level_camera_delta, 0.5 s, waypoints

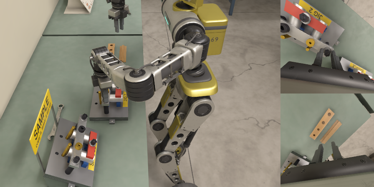R -112 752 1426, 0 100 0, 60 0 80, 28. L -148 811 930, 0 100 0, 33 -1 -95, 25. Base. Camera 924, 0 65 76, 100 0 0

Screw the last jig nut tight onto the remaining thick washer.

R500501500 L500500500500392501475 B500500500
